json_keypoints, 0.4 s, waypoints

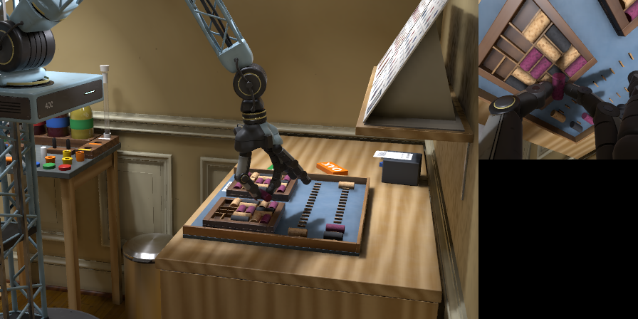R 744 10 90, 13 4 -99, 68 72 12, 15, tips 0 -20 176, 30 111 167, 0 18 178, -30 112 167. Camera 1169 -1505 616, -30 92 -27, 95 31 1
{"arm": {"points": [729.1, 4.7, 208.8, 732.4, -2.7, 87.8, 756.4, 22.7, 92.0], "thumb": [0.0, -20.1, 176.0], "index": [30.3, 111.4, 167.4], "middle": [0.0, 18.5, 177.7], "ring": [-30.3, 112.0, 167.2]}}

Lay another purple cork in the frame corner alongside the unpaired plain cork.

{"arm": {"points": [632.3, 37.0, 202.9, 638.4, 38.6, 82.6, 658.6, 42.5, 85.5], "thumb": [0.0, -17.5, 175.1], "index": [30.3, 110.3, 167.5], "middle": [0.0, 14.5, 176.3], "ring": [-30.3, 112.8, 166.4]}}
